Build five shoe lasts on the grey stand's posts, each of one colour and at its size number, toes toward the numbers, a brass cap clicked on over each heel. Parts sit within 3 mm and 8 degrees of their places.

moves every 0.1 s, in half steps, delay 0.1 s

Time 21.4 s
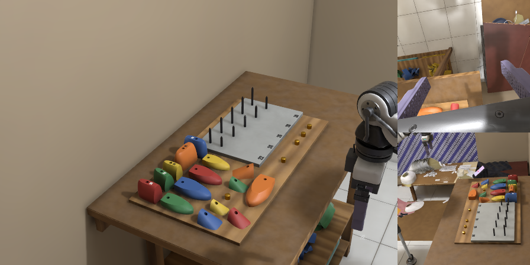C533 R572669431500600500455500411110e629651374

hold
B503500500
B512500500
B525500499
B538500499
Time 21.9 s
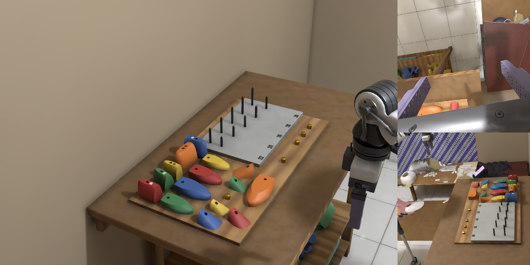C533 R570669432499600500455500411110e628651375

B548500499
B555500499
B560500498
B564500498
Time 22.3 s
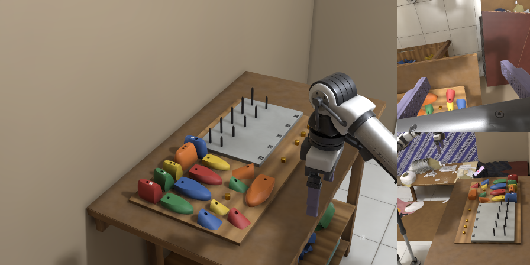C533 R550669443500600500455500411110e610651385

B564500498
B562500498
B557500498
B550500499
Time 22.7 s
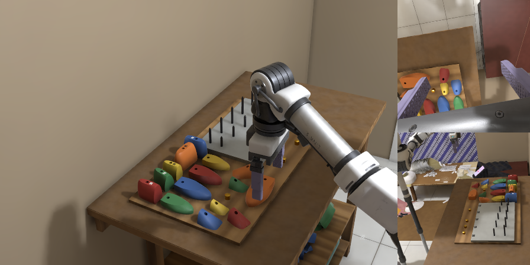C533 R525669457500600500454500411110e585651398

B541501499
B531501499
B519500499
hold
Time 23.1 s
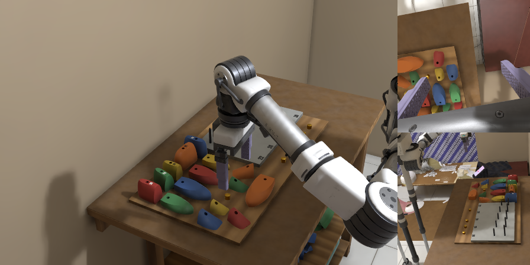C533 R510669464500600500454500411110e568651407

hold
hold
hold
hold
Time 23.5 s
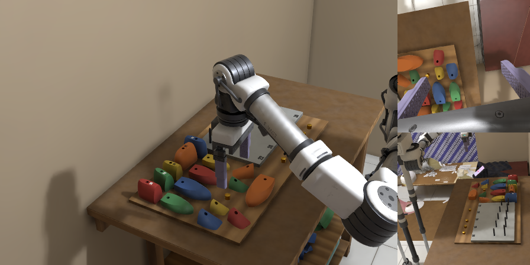C533 R510669465500600500454500411110e567651408

hold
hold
hold
R499500502500498500460
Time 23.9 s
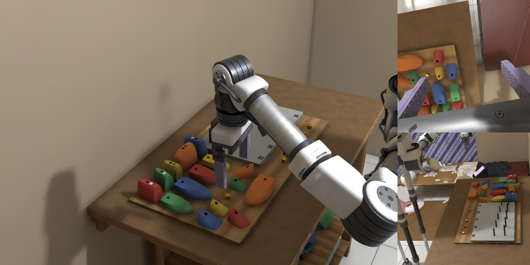C533 R510669465500600500454500411110e567651408

R494496510498488499460e498476503
R486496522499474497460e497444510
R474506538498454495500e495418518
R466522552499438493460e488408530
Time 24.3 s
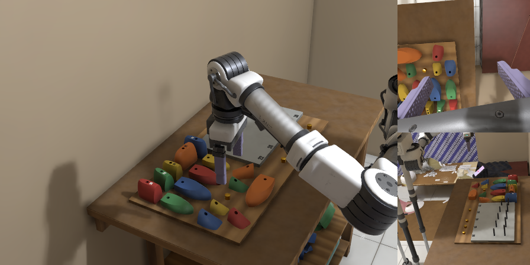C533 R508669468502600500467500406093e566645409

R463530557499432493460e472436537
R463532557501432494473e457474540
R462536559501432494500e453494538
R462536559503430495500
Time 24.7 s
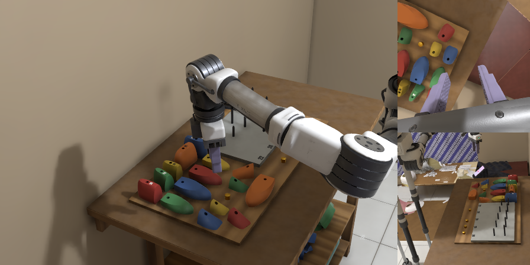C533 R500675480507600502517500401044e560631416

R464536560503430495500
R462538559506432494500
R461540561506432494500e459524532
R461540561505432496500e462526531
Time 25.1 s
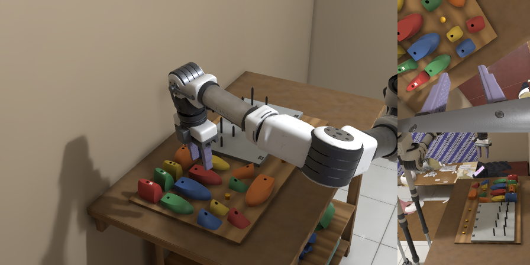C533 R491684493510599509564501423044e550632424

R460540560506432497500e466520532
R460540560508430498500
R460540560508430498500
R460540560507432499500
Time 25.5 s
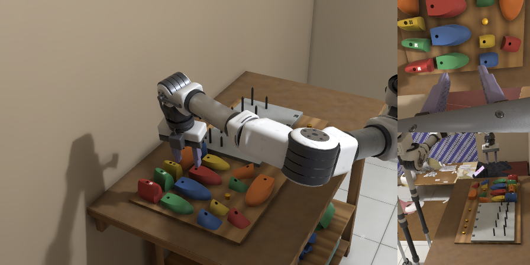C533 R482692507506598518594500465044e543637432

R458540559509432500500
R458540559508430502500
R458542559508430502500
R456544558508432502500
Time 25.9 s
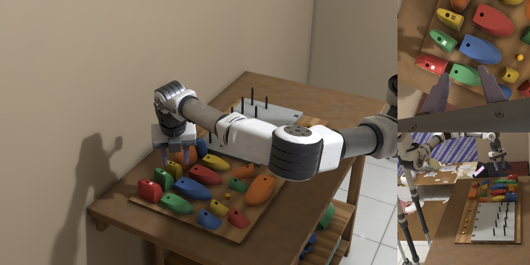C533 R473701519496597524599500517044e537639439

R454544557509432505500
R458544554506434506500
R465538542506446506500
R473530531504460505500
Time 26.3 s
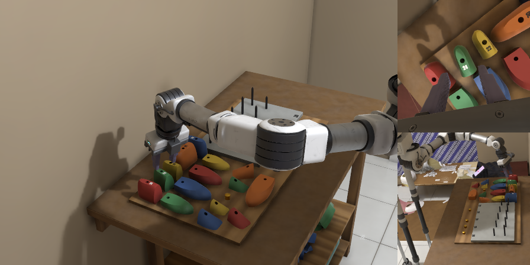C533 R464711531482596523579500561044e532641448

R487518516503478504500
hold
hold
hold
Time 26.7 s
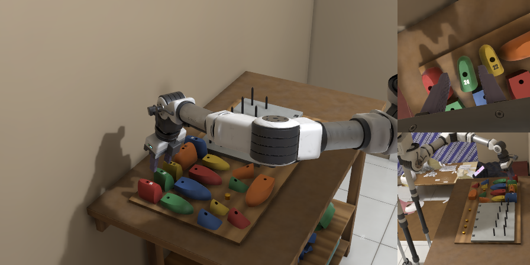C533 R461714534477595522570500572044e530641452

R501518498498500499500
R501538498
R501556498
R501562498
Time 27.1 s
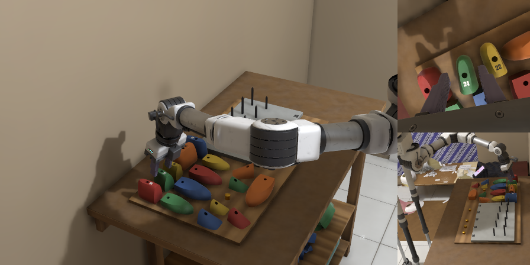C533 R461719534477595521570500572044e529643453

R500554500
R500540500
R500522500
hold
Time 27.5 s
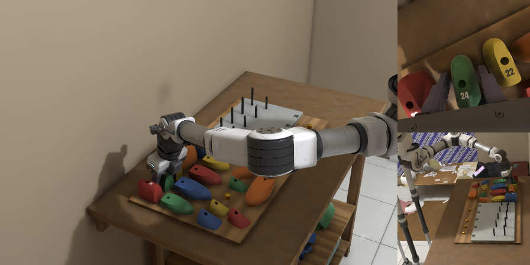C533 R462730534478595521570500572044e528649454

hold
R500500500501500498477
hold
hold
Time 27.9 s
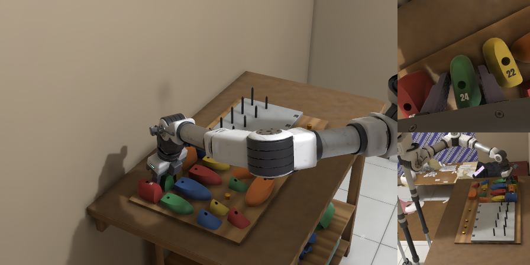C533 R462730534478595522570500572044e528649454

hold
hold
hold
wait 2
R500480500
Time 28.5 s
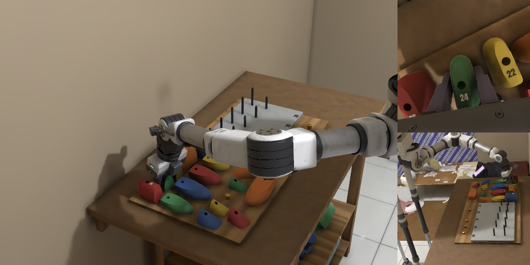C533 R462730534478595522570500572033e528650454

R500458500
R502442501
R506436506
R519444527500498500500
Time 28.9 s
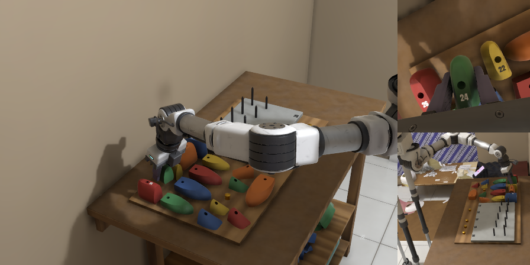C533 R462721534478595522570500572033e529646453

R536456550500494500500
R551466569500492500500
R556472577500492500500
R560476582500492500500
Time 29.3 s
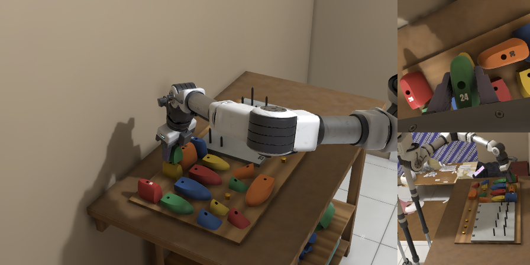C533 R470712546477595521566500575033e529638457

R560480582500492500500
R560484582500492500500
R560488582500492500500
R559488583500492500500
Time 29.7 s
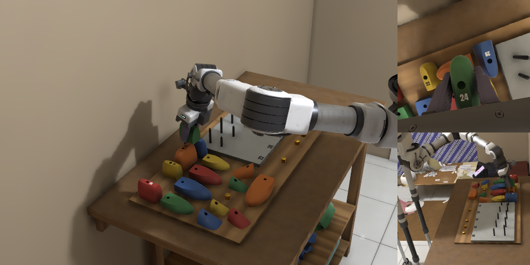C533 R483708564476595519562500579033e527633468

R559490583500492500500
R560494582500490500500
R560496582500490500500
R560500582500492500500
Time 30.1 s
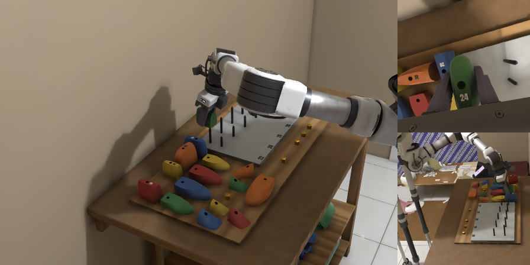C533 R496706582474595517556500583033e526630484

R556504577502494501500
R543512558502494501500
R526516535
R512510516500498500500
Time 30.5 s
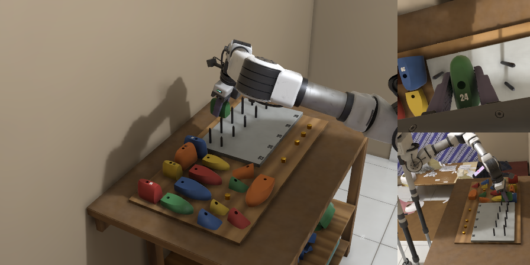C533 R506708597473595516552500586033e527630499

hold
R500500500
R500500500
R500502500
R500508500
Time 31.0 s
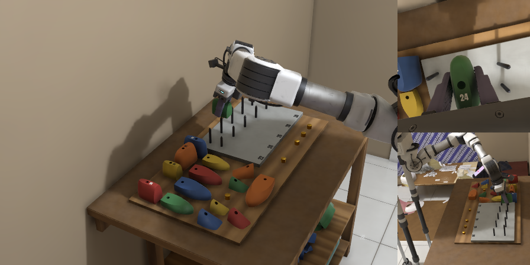C533 R507709598473595516551500586033e527631501

R503518499
R503522499501500498500
R500520500
R498526499
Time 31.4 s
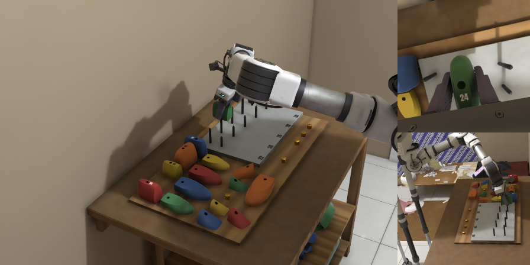C533 R507712598474595516551499586033e527633502

R500532500
R500540500
R500544500
R500542500
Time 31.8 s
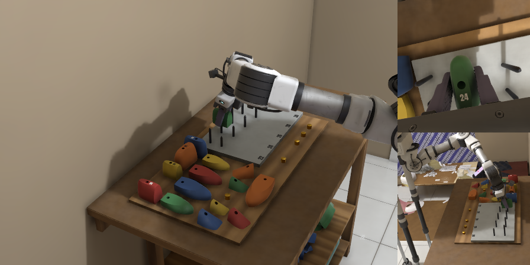C533 R507719598474595516551499586033e526636503

R500534500
R500522500
R500510500
hold
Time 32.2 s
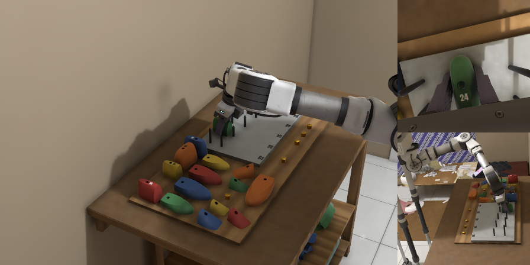C533 R507727598474595516551499586033e525641504

hold
R500502500500500500514
R500502500500500500510
hold
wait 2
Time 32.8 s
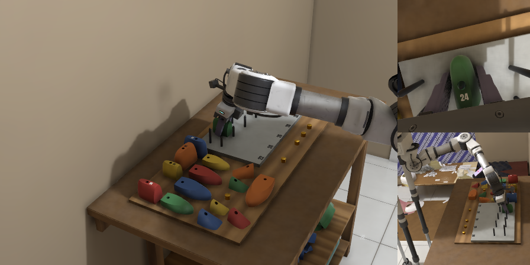C533 R507727598474595516551499586045e525641504

hold
hold
hold
R500478500
R500454500
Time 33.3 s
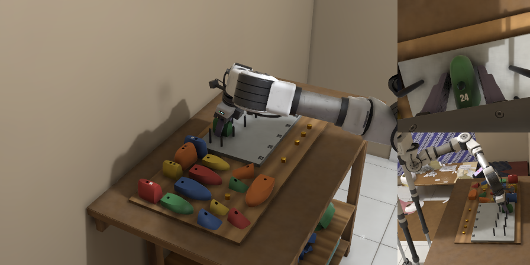C533 R507727598474595517551499586043e525641504

R500434500
R498430495498500499516
R488444473497500496500
R477466446496500495500
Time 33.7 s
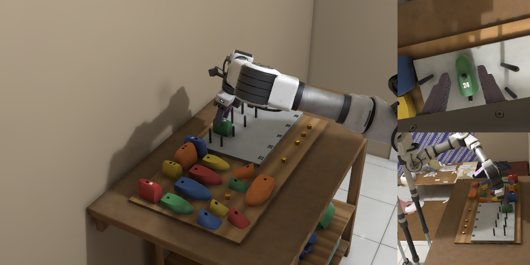C533 R507715597474595516551499586043e526634502

R466484421497500494500
R459494409495500493500
R455502399494500490500
R455506399494500490500
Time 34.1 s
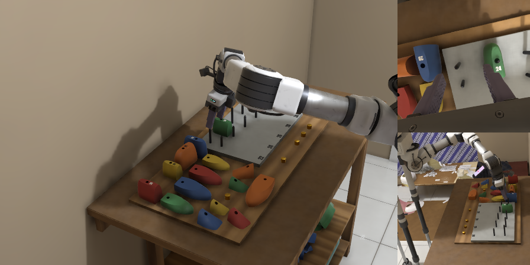C533 R500710582478597514551499586059e526631488

R457510400493500492500
R458510403493500492500
R456512402494500490500
R457512400494500490500
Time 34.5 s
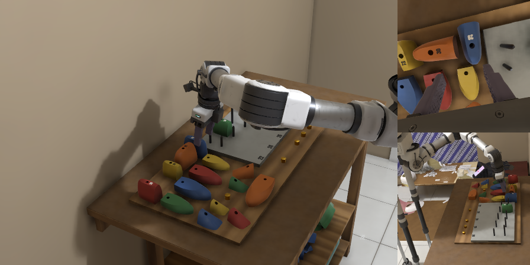C533 R491711560485598509551500586059e527632472

R457514400493500492500
R456514402495500493500
R456516402495500493500
R458518403493500492500
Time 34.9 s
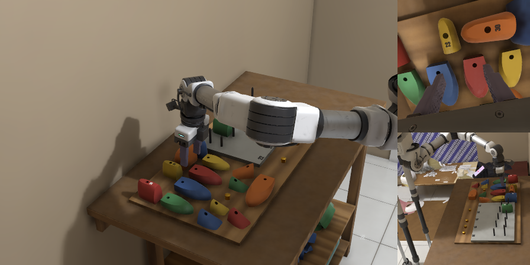C533 R482714538491599506551499586059e529635458

R458520403493500492500
R459520409493500492500
R468520430497500494500
R480518454497500496500
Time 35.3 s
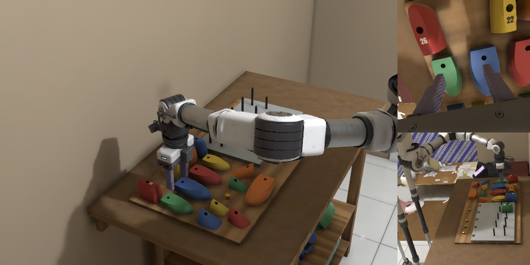C533 R473718517498600502552500586059e531638450

R490510476
R498504492498500499500
hold
R499500502
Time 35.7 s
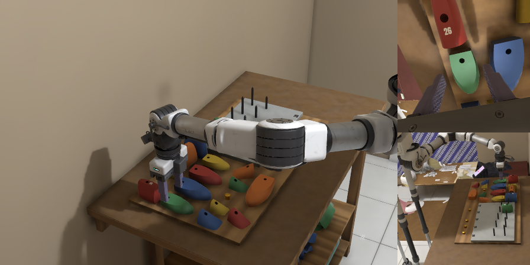C533 R471721511500600500552500586059e532640448

R499500502
R500512500
R500524500
R500536500
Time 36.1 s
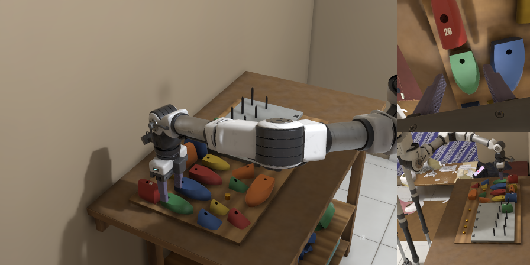C533 R471722511500600500552500586059e531641449

R500542500
R500536500
R500526500
R500512500
